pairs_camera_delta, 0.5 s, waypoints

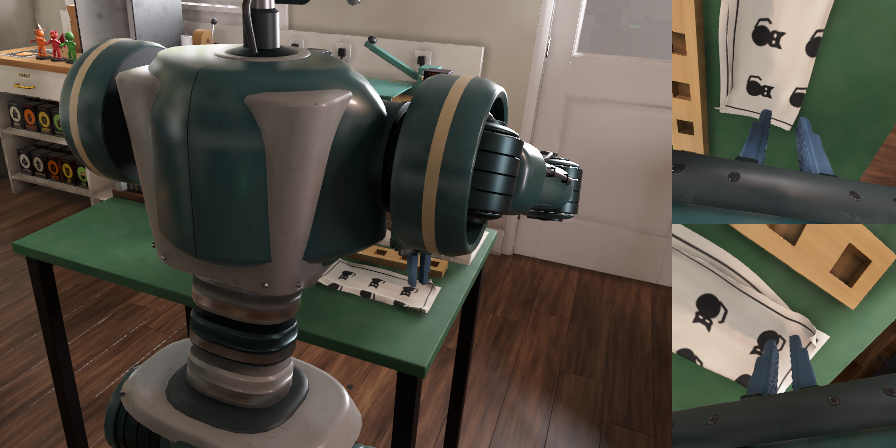R 166 112 1212, 0 91 42, 93 -15 33, 14. L -2 54 1203, -1 89 46, -43 41 -80, 28. Base. Camera 634, 2 -91 -42

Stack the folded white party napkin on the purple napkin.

R: position x=+0 y=+12 z=+6 rotation rx=+0.2 ry=-0.2 rz=-0.1 | L: position x=+0 y=+0 z=+0 | base forward=+0 left=+0 turn_left=+0.0
